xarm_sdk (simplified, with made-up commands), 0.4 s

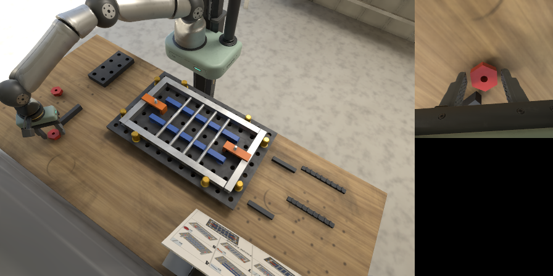R 747 -109 28, 1 0 -100, 81 -59 1, 52. Base. Camera 829 557 807, -44 -22 -87, -55 83 7
arm.set_servo_cartesian([746.5, -109.0, 28.0, 179.6, -0.1, 53.9])
arm.set_gripper_position(401)
base.move(0.0, 0.0, 0.0)

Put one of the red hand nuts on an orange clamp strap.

arm.set_servo_cartesian([746.5, -109.0, 20.0, 179.6, -0.1, 53.9])
base.move(0.0, 0.1, 0.0)
